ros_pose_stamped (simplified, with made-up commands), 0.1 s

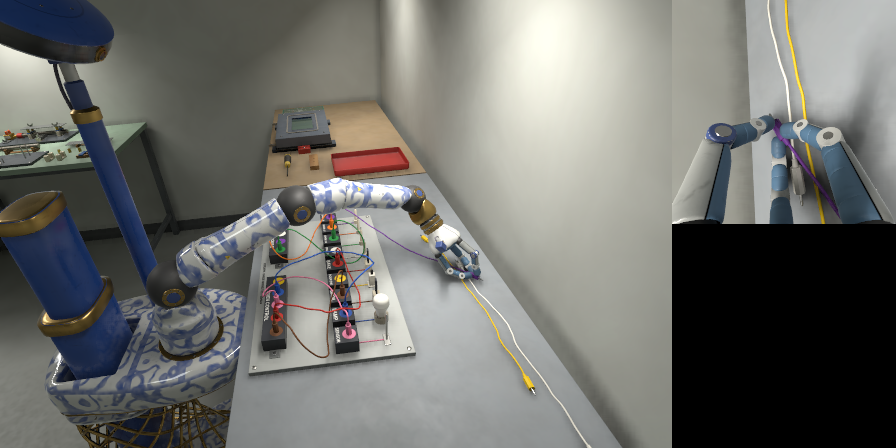R 795 53 14, 51 -51 -70, -49 49 -72, 13, tips 0 -21 147, 5 1 142, -17 2 146. Base. Camera 413 -753 702, 4 85 -52, 99 -9 -7
pose: {position: {x: 0.7953, y: 0.0526, z: 0.0141}, orientation: {x: -0.353, y: 0.850, z: -0.361, w: 0.149}}
gripper: {position: 0.0128}
thumb: {thumb_x: 0.0000, thumb_y: -0.0210, thumb_z: 0.1468}
index: {index_x: 0.0046, index_y: 0.0009, index_z: 0.1423}
middle: {middle_x: -0.0174, middle_y: 0.0022, middle_z: 0.1464}
base: {forward: 0.0000, left: 0.0000, turn_left: 0.000}

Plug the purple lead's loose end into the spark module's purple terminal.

pose: {position: {x: 0.7747, y: 0.0485, z: 0.0255}, orientation: {x: -0.360, y: 0.847, z: -0.359, w: 0.152}}
gripper: {position: 0.0140}
thumb: {thumb_x: 0.0000, thumb_y: -0.0212, thumb_z: 0.1468}
index: {index_x: -0.0182, index_y: 0.0016, index_z: 0.1286}
middle: {middle_x: 0.0062, middle_y: -0.0014, middle_z: 0.1356}
